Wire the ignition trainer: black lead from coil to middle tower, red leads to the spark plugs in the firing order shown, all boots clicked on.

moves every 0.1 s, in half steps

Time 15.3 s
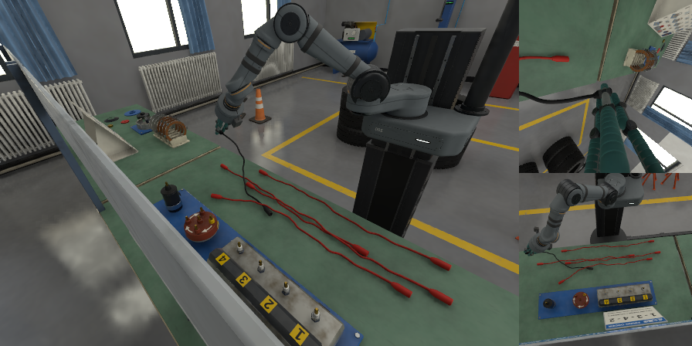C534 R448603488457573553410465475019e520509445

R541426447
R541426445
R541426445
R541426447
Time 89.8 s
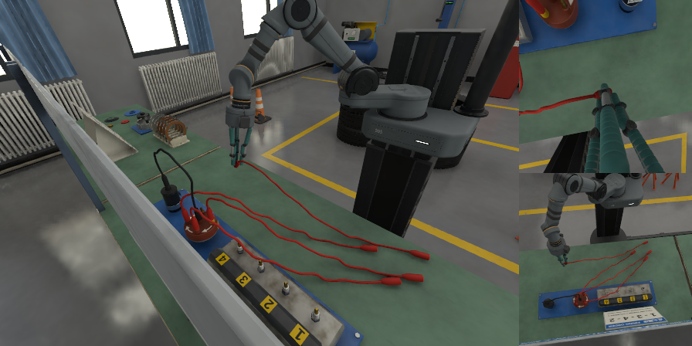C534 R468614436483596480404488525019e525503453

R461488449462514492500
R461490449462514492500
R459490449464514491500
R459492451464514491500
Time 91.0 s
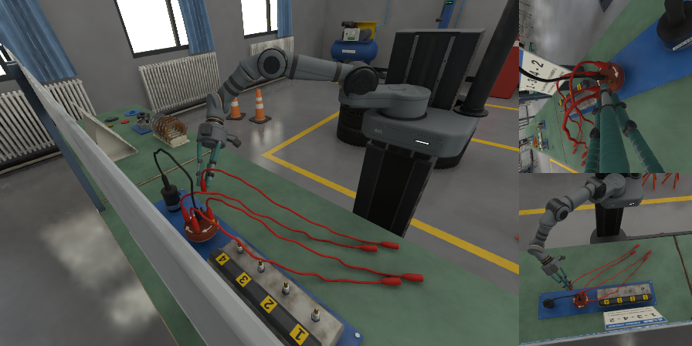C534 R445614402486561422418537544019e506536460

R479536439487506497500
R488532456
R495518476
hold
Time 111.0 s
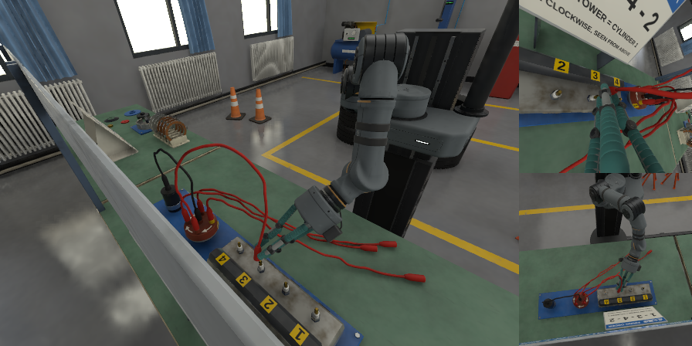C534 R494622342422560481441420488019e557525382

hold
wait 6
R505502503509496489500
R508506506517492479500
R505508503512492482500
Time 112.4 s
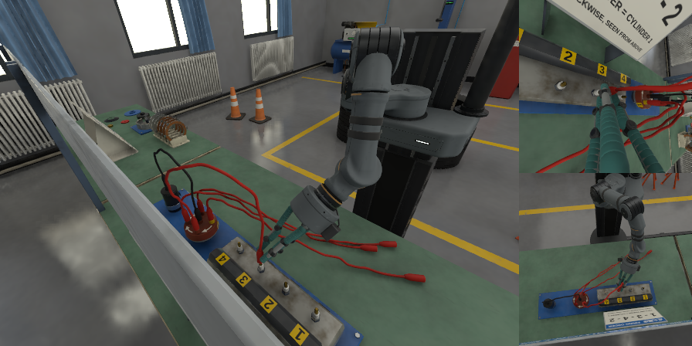C534 R495625343430569482434428479019e554522383

R500520500
R500524500
R501532502
R500534500
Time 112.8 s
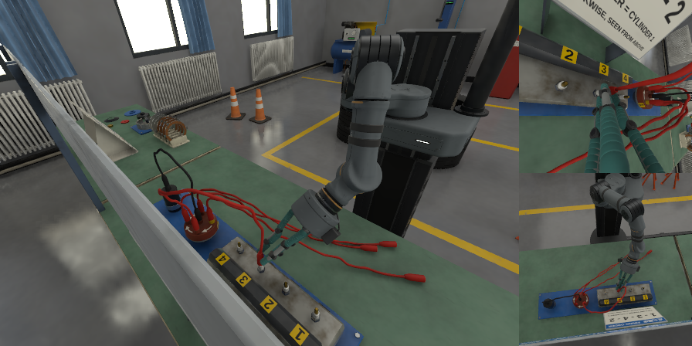C534 R495628343428567482436426480019e555526382

R501540502
R499540502
R501538502
R501536502
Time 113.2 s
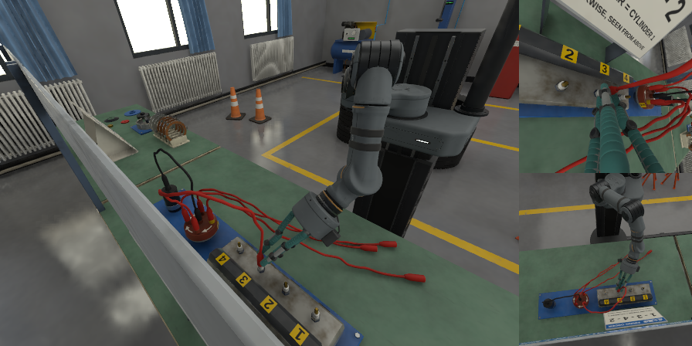C534 R495629343427566481437425481020e555528381

R501534502
R500522500
R500510500
R500502500
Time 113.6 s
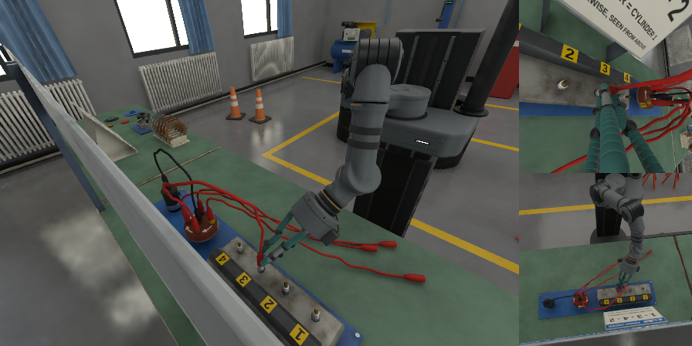C534 R495629343429568482435426480019e555527382

R500496500
hold
hold
hold
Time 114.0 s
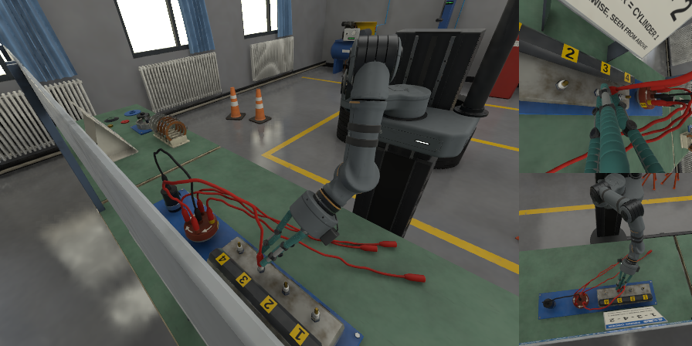C534 R495629343430569482434428479019e554525382

hold
hold
hold
hold
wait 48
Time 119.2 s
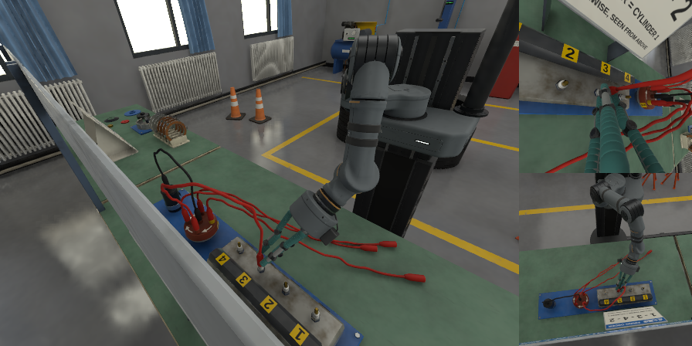C534 R495629343430570482434428479019e554525382

R502496501501500502510
R502496501501500502509
hold
hold
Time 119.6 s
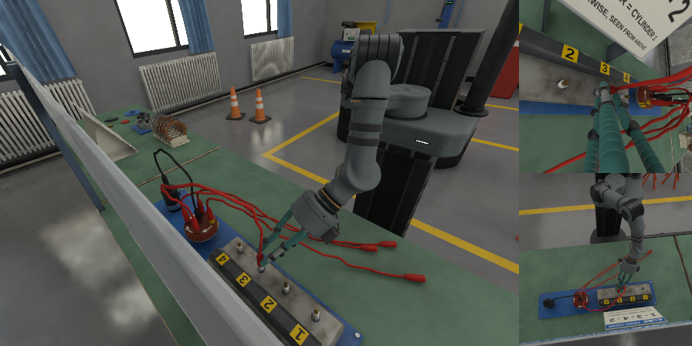C534 R495628343430569482434428479028e554525382

hold
R514486504
R536466509
R555452512500502494500
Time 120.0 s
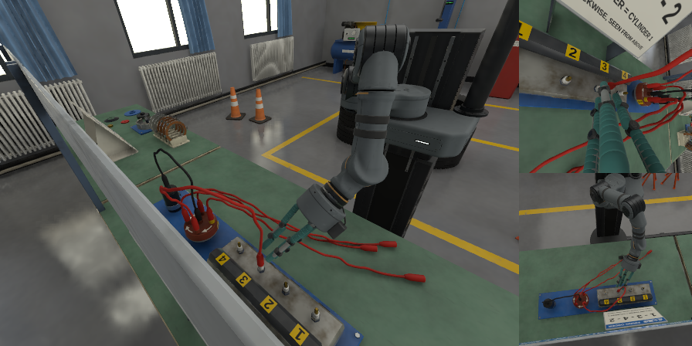C534 R501623344430569482434428479028e557521383

R566446513501504487503
R564456513502508477500
R557470511501510466500
R554478508500510463500
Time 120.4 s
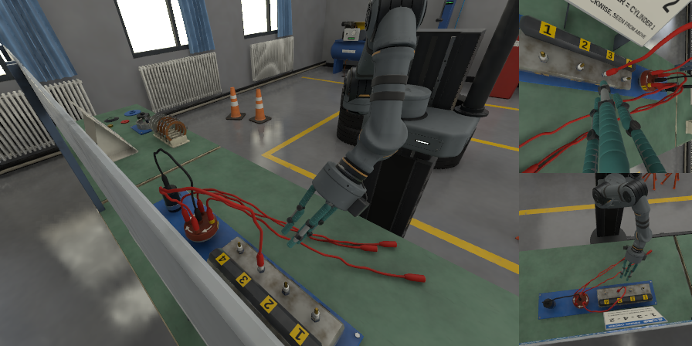C534 R514614347444582486420442483031e562506388

R558482507500510463500
R562486506500510463500
R564490505500510463500
R563494503500510463500
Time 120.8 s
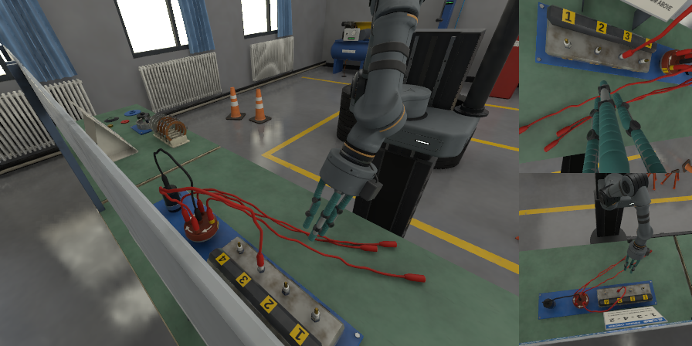C534 R527611348467594489407466489031e563496391

R563498501500510463500
R564500499499510461500
R564502499499510461500
R565506496498508461500
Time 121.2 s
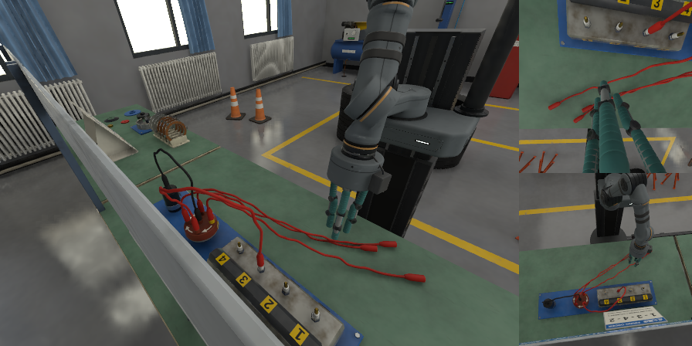C534 R541611349493599490400493497031e562494392

R565510494498508461500
R563512495499510461500
R560516492499510461500
R559520490498510461500
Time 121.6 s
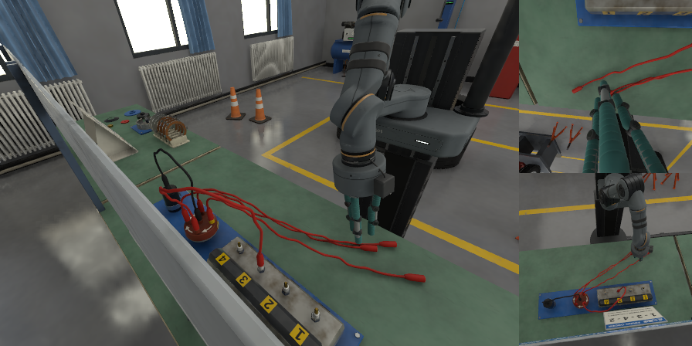C534 R555614347520597490402520504031e557498391

R557524488498510461500
R555526489498510461500
R551530488498510461500
R549534489498510461500
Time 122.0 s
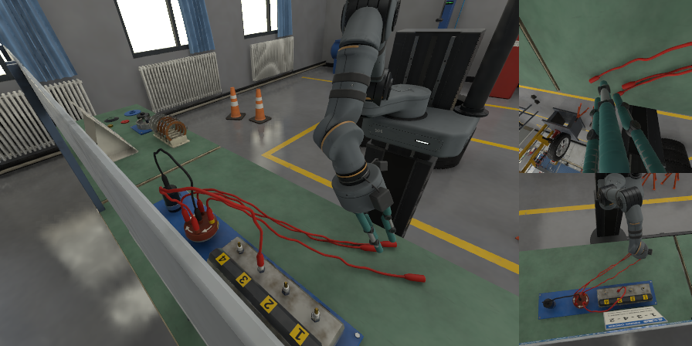C534 R567620345546588487412547510031e550506386

R544538488498510461500
R540540489496510464500
R539542489496512464500
R539550489499510465500
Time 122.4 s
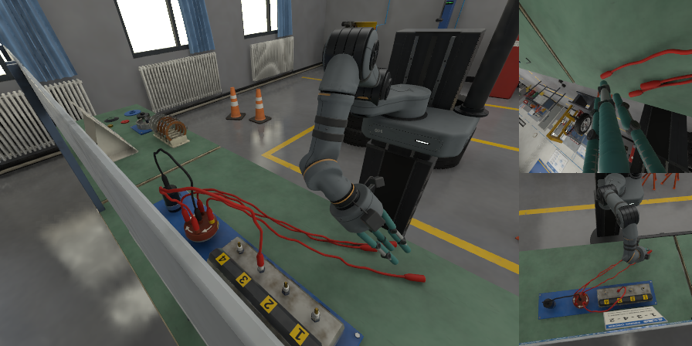C534 R576629343567572482429569516031e541521381

R537558490498508469500
R535560490499506482500
R527552492
R517532495
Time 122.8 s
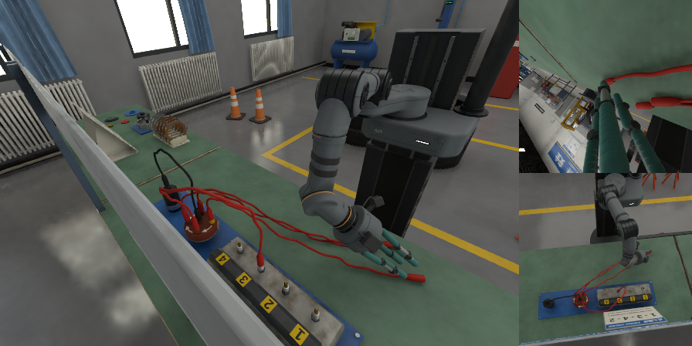C534 R583641341574564480438577517031e538538375

R506512498
hold
hold
R513510496
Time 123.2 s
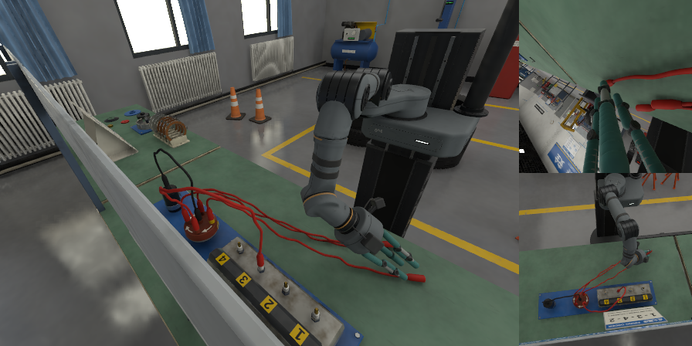C534 R583642341574564479438577517031e538539374

R527520492
R531524493
R525522493
R519518495
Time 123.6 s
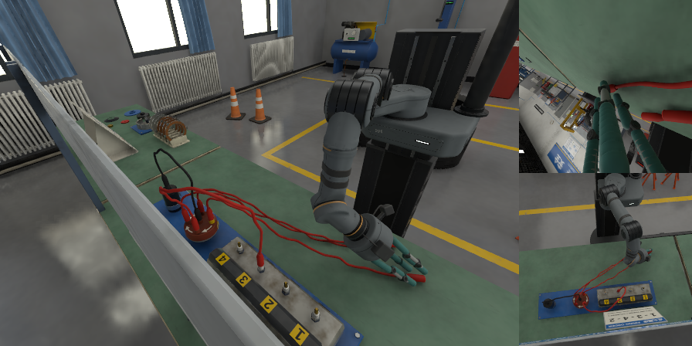C534 R589647339574564480438577517031e542543371

R513514496
R508510498
hold
R502504499500498500468
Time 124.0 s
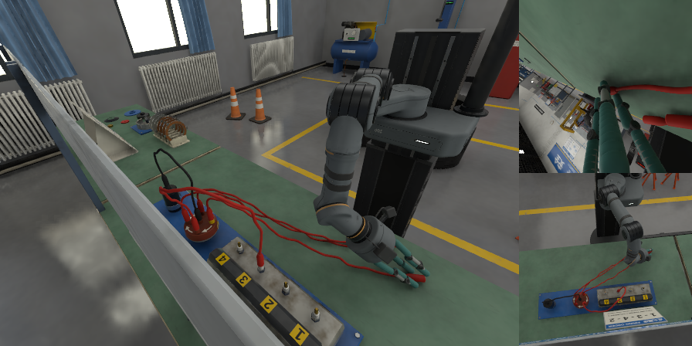C534 R591648339574564480438577518031e543544370

hold
hold
hold
hold
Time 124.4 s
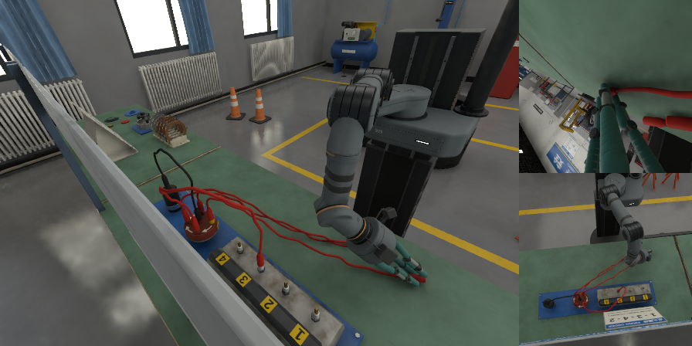C534 R591649339574564481438577517020e543545369

hold
hold
hold
hold
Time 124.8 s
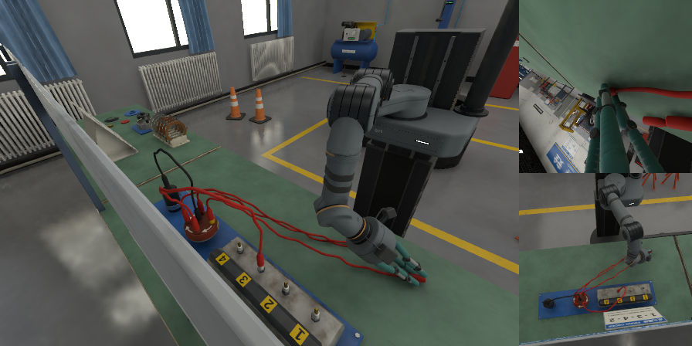C534 R591648339574564480438577517019e543545369

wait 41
R500496500
R500488500
R500478500
R500468500
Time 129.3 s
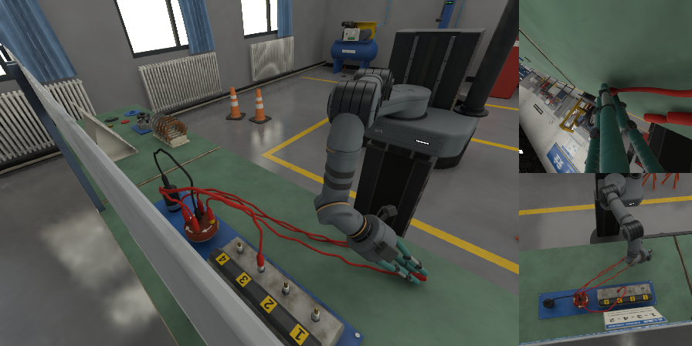C534 R591646339574564480438576517019e543542370

R500470500500500500500
R500484500
hold
hold
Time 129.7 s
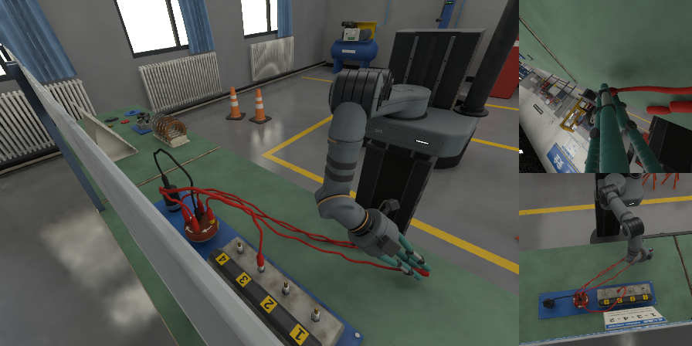C534 R591642339574565480438576517019e544538371

hold
hold
hold
hold
